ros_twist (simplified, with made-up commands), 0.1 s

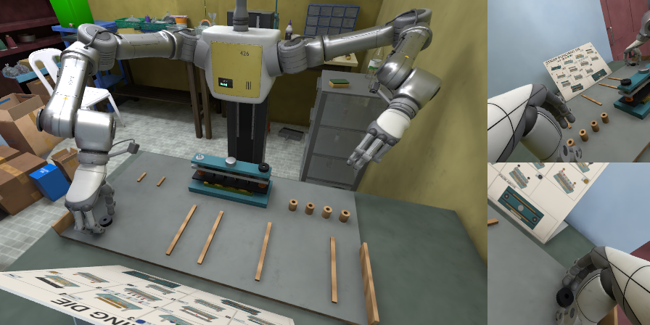R 823 -136 28, 0 0 -100, 100 9 0, 38, tips 14 24 134, 26 78 135, 6 78 135, -11 44 71. L 549 459 152, 18 -33 -93, -93 26 -27, 37, tips 14 -24 134, 25 -77 135, 7 -77 135, -11 -43 71. Base. Camera 1085 298 517, -75 -20 -63, -27 96 2

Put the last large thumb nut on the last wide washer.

right_twist: {linear: {x: 0.000, y: 0.000, z: 0.000}, angular: {x: 0.00, y: 0.00, z: 0.00}}
right_gripper: {position: 0.035}
right_thumb: {thumb_x: 0.004, thumb_y: 0.021, thumb_z: 0.000}
right_index: {index_x: 0.000, index_y: -0.030, index_z: -0.002}
right_middle: {middle_x: 0.000, middle_y: -0.019, middle_z: -0.003}
right_ring: {ring_x: 0.000, ring_y: 0.000, ring_z: 0.000}
left_twist: {linear: {x: 0.000, y: 0.000, z: 0.000}, angular: {x: 0.00, y: 0.00, z: 0.00}}
left_gripper: {position: 0.037}
left_thumb: {thumb_x: 0.000, thumb_y: 0.000, thumb_z: 0.000}
left_index: {index_x: 0.000, index_y: 0.000, index_z: 0.000}
left_middle: {middle_x: 0.000, middle_y: 0.000, middle_z: 0.000}
left_ring: {ring_x: 0.000, ring_y: 0.000, ring_z: 0.000}
cmd_vel: {linear: {x: 0.000, y: 0.000}, angular: {z: 0.00}}
